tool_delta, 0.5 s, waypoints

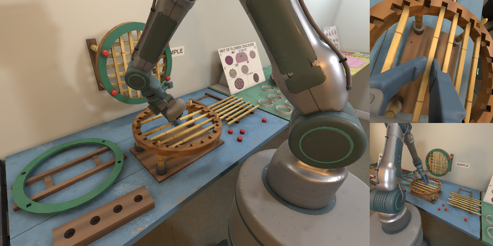R -34 397 629, 42 86 28, 63 -6 -77, 12. Base. Camera 516, 0 54 84, 100 0 0

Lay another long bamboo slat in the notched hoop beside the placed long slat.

R500501498500500500515 B500500500
